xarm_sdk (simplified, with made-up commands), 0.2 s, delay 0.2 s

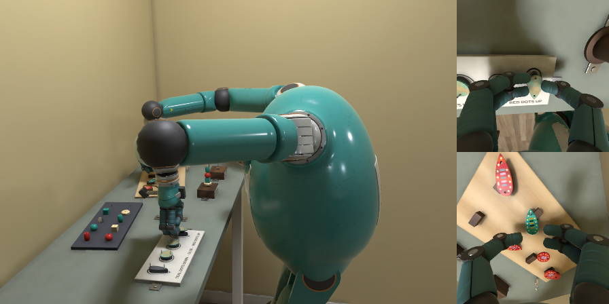R 514 -205 44, 1 1 -100, 89 -45 1, 29, tips 0 -24 129, 12 23 131, -12 23 130. L 324 178 29, -6 -9 -99, -2 -100 9, 15, tips 0 20 130, 12 -11 131, -12 -13 131. Base. Camera -1 1184 577, 16 -94 -30, -99 -17 -1
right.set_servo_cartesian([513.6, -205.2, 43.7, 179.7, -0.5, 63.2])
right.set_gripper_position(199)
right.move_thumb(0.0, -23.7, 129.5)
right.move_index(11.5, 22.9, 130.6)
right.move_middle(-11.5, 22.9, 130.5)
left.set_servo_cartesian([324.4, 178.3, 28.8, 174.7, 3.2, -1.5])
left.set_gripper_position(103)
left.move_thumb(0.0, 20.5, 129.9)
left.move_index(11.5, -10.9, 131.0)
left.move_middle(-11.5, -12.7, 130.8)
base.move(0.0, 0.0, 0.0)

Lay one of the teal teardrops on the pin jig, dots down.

right.set_servo_cartesian([513.7, -205.2, 43.7, 179.7, -0.5, 63.2])
right.set_gripper_position(201)
right.move_thumb(0.0, -23.6, 129.5)
right.move_index(11.5, 22.9, 130.8)
right.move_middle(-11.5, 23.3, 131.3)
left.set_servo_cartesian([324.5, 178.3, 22.0, 174.7, 3.2, -1.6])
left.set_gripper_position(2)
left.move_thumb(0.0, 17.5, 128.4)
left.move_index(11.5, -8.4, 129.4)
left.move_middle(-11.5, -10.5, 129.7)
